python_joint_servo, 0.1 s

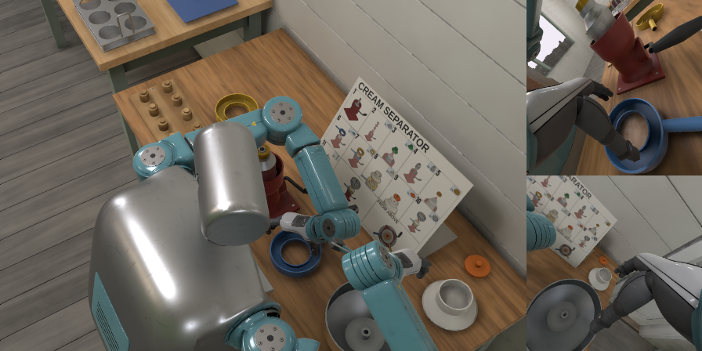R joints 103 58 -38 141 88 -115 73, 421 -239 263, 0 0 -100, 100 0 0, 96, tips 15 -12 123, 21 106 124, 4 106 125. L joints 113 -1 -106 99 118 -108 -142, 373 52 54, -4 8 -100, 48 -87 -9, 96, tips 15 16 121, 21 -109 122, 4 -110 124. Torso joints 130. Base. Camera -69 -581 1333, 30 53 -80, 86 -51 -1
right.servo_j([1.805, 1.018, -0.667, 2.467, 1.532, -2.006, 1.273])
right.gripper.move(0.096)
right.move_thumb(0.015, -0.012, 0.123)
right.move_index(0.021, 0.106, 0.124)
right.move_middle(0.004, 0.106, 0.125)
left.servo_j([1.979, -0.019, -1.843, 1.726, 2.066, -1.876, -2.478])
left.gripper.move(0.096)
left.move_thumb(0.015, 0.016, 0.121)
left.move_index(0.021, -0.109, 0.122)
left.move_middle(0.004, -0.110, 0.124)
torso.move(0.130)
base.move(0.000, 0.000, 0.000)

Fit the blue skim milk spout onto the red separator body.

left.servo_j([1.974, -0.021, -1.854, 1.723, 2.060, -1.867, -2.481])
left.move_index(0.021, -0.110, 0.122)
left.move_middle(0.004, -0.111, 0.124)
